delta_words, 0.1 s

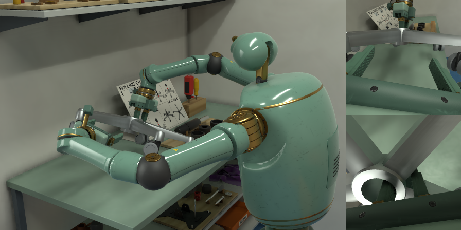R -147 552 1570, -27 91 -31, 64 41 65, 26. L -230 475 1328, 33 16 93, 87 34 -37, 100. Base. Camera 750, -1 31 95, 100 2 0

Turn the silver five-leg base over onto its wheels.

R right 1 down 20 away 5 tipaway 5 cw 1 tipright 4 close 26 L right 1 up 1 tipaway 0 B500500500
